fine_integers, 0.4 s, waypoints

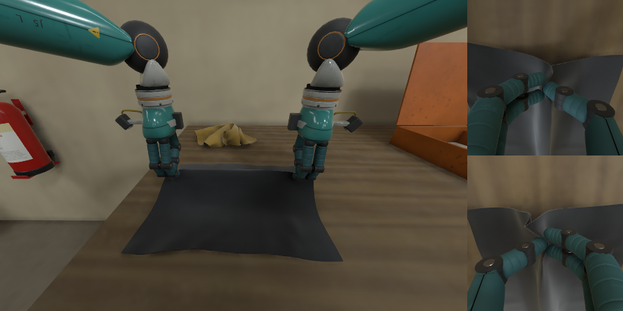R 499 -152 67, 2 1 -100, -100 5 -2, 0, tips 0 -7 142, 12 6 144, -12 8 145. L 510 143 67, 2 -1 -100, 100 -3 2, 0, tips 0 6 142, 12 -8 144, -12 -8 144. Base. Head 0 28. Camera 200 0 270, 88 0 -47, 0 -100 0
49921,-15167,6721,-21550,22624,-111,0,0,-672,14182,1152,645,14401,-1151,790,14460,50965,14315,6686,22388,21790,73,0,0,646,14191,1152,-758,14444,-1151,-775,14418,0,0,0,14,4886

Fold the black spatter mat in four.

51692,-15149,10653,-21512,22341,-453,0,0,941,13261,1151,-674,13774,-1152,-761,13702,52302,14413,10647,22014,21795,460,0,0,-1098,13198,1152,673,13781,-1152,581,13793,9,-16,0,10,4880
